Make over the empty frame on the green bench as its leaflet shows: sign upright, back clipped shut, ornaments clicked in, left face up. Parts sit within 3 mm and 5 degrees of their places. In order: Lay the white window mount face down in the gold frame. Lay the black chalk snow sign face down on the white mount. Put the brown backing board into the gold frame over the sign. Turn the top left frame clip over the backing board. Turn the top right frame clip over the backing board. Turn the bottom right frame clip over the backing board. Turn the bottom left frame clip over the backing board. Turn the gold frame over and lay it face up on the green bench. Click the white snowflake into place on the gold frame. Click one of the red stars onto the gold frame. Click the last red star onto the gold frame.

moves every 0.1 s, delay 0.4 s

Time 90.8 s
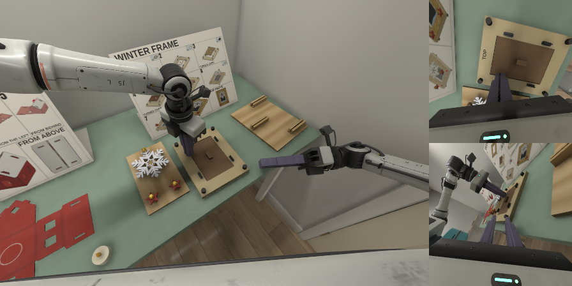C552 R536609314401515500514592537026e630561256 L480617330500600501573501431002e418524296 E496552

hold
hold
hold
R500500500
L500501499500501500500
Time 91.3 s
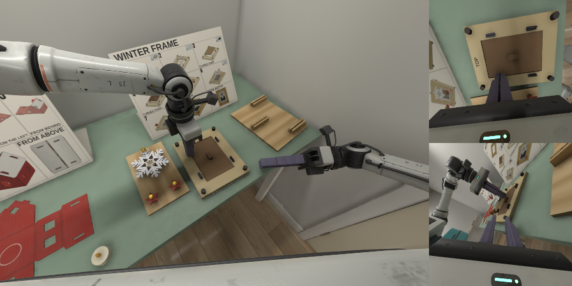C552 R536609314401515500514592537026e630560256 L480617329500600500550500414003e418524296 E496552

L500497499500504500500
L501493500500508500500
L506490505500517500500
L512490510500528500500
L519494514500538500500
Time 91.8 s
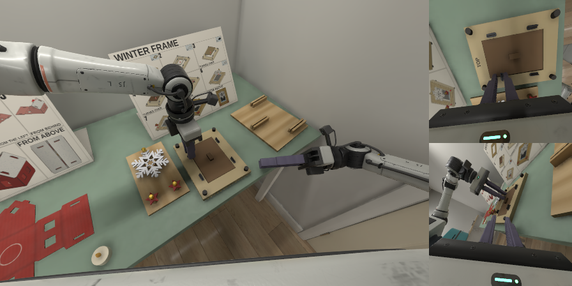C552 R536609314401515500514592537026e630560256 L480617329500600500548500412019e418524296 E496552

L524498518500545500500
L526500519500548500500
L526500520500549500500
L525500519501548500500
L524500518501546500500
